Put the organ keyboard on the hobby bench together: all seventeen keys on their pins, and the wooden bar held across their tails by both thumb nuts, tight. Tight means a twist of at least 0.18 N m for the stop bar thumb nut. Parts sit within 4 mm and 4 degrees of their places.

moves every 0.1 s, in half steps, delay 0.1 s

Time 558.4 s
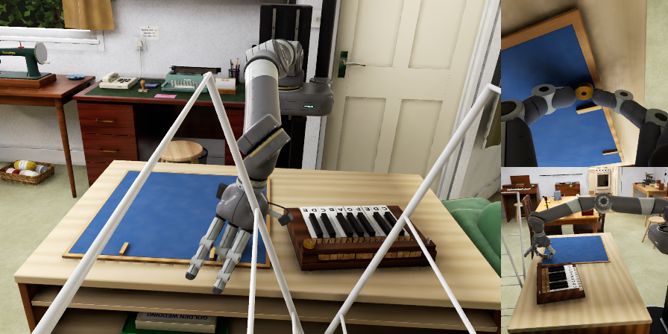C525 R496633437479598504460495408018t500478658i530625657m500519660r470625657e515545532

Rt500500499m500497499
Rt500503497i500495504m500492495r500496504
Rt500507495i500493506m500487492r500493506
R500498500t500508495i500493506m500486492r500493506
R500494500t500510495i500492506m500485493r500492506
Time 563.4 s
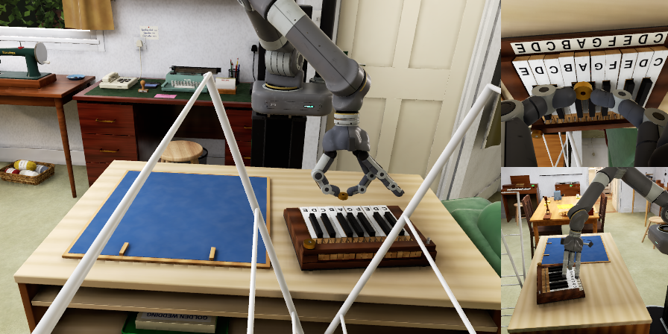C525 R567615476506598479600495505017t500477659i530626656m500518660r470626656e504498555

R573500449498436499500
R574500443498436499500
R572500436498436499500
R569500432498438499500e550580446
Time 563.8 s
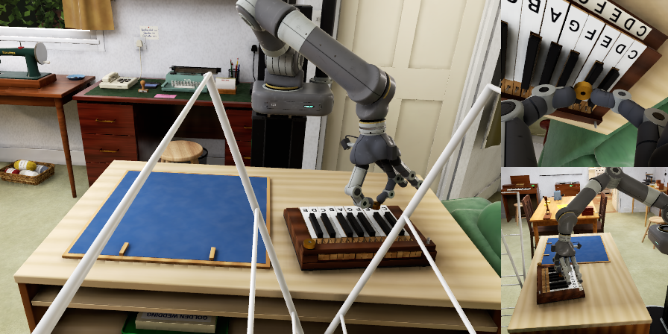C525 R584615465516598485585494553017t500477659i530626656m500518660r470626656e509511545

R562500434498444499500e558578454
R556500437497450501500e572568462
R552498442496454500500
R544498450496462498500
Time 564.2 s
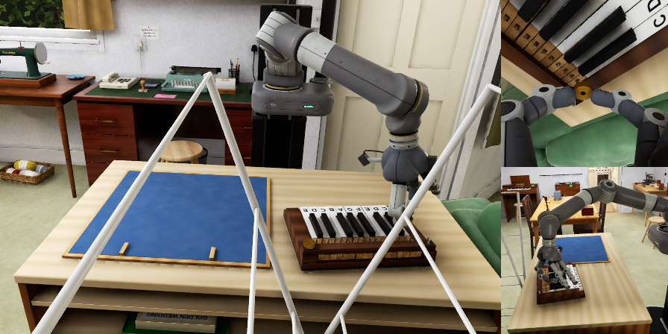C525 R598615451521598493555494583017t500477659i530626656m500518660r470626656e523528534

R536500453498468499500
R526502466497476501500
R515506481497486501500
R505502489497494501500
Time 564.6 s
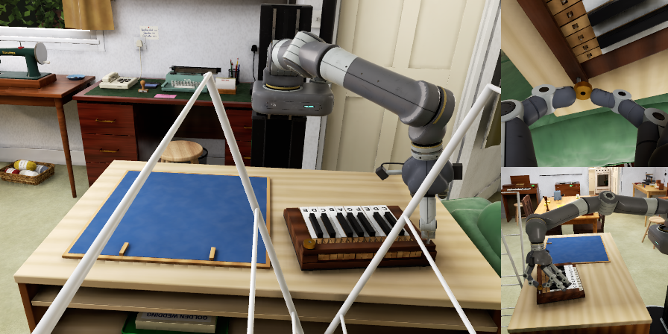C525 R605616443522597498535494593017t500477659i530626656m500518660r470626656e541539531

hold
hold
R500500500498500499500
hold
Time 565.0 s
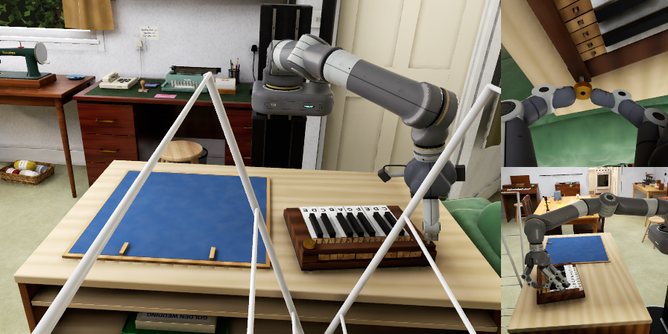C525 R606616442522598497534495594017t500477659i530626656m500518660r470626656e544541531

R498498499
hold
R498500499
R498504499
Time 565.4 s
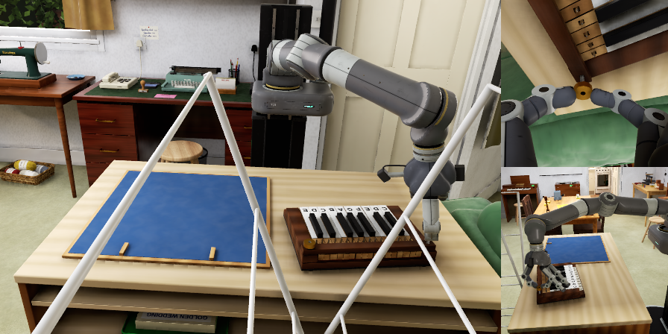C525 R606616442522597497534495594017t500477659i530626656m500518660r470626656e543540531

R500508500
R500508500
R500508500
R500508500
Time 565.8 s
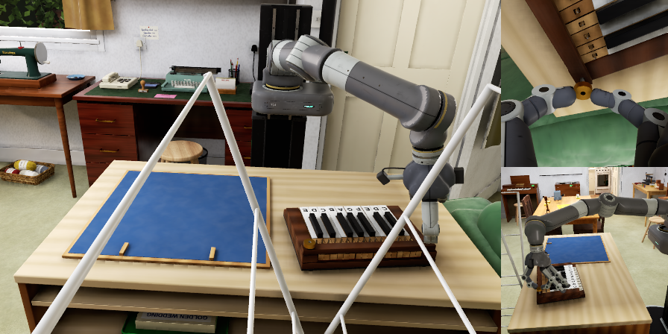C525 R605618442522597497534495594017t500477659i530626656m500518660r470626656e543541530

R500506500
hold
hold
R500504500
R500508500
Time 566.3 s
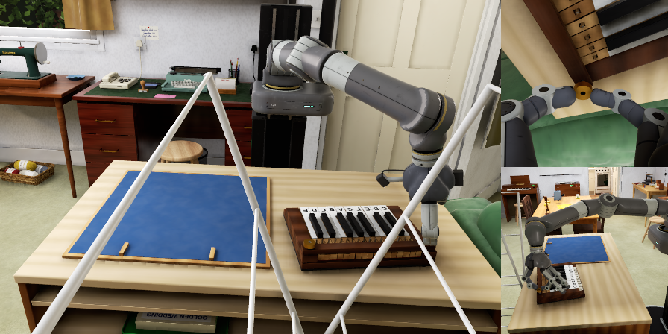C525 R605619441522597497534495594017t500477659i530626656m500518660r470626656e543542530

R500510500
R500508500
R500506500
R500506500500502500500
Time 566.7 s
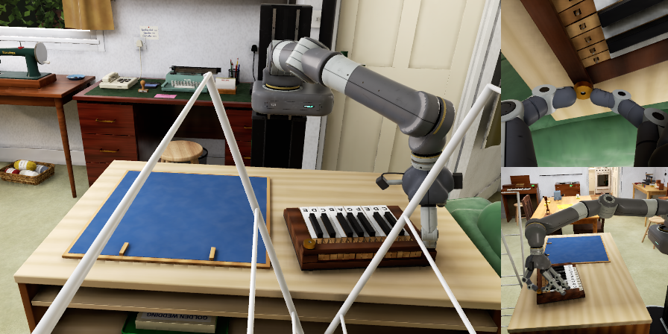C525 R605620441522597497534495594016t500478658i530626656m500517661r470626656e544543530

R500506500500512500500
R500504500500524500500
R500504500500544500500e483472503
R502504501500562500500e491450511
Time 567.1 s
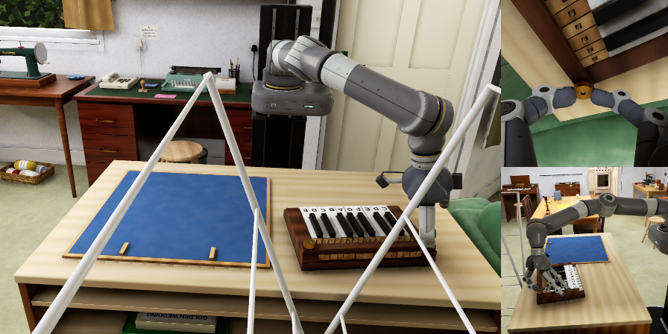C525 R606620441522597494542496590016t500478658i530626656m500517660r470626656e542541530

R501504503500572500500e509438515
R501504503500576500500e530434520
R501504503500580500500e551440523
R502504501500582500500
